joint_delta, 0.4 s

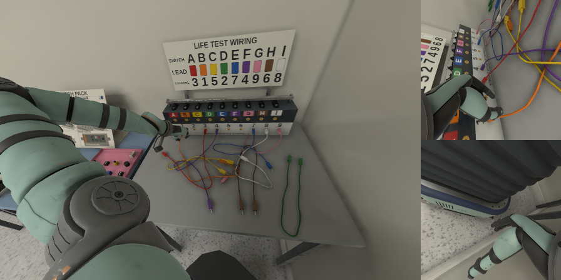R joints -15 13 -17 52 36 -21 -63, 57 -299 383, -21 -43 -88, 50 72 -47, 81, tips 13 -10 103, 18 89 104, 3 90 105. L joints 55 122 -83 124 39 -16 38, 393 508 915, 22 42 -88, -88 48 1, 12, tips 13 -22 104, 13 -57 106, 5 -36 62. Torso joints 221. Base. Head 41 37. Camera 136 58 1349, 51 52 -68, 65 -76 -10

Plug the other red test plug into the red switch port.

R495500505512495493504500t500500500i500500500m500500500 L594568372561449407681501t501500500i500500500m500500499 T498 B500500500
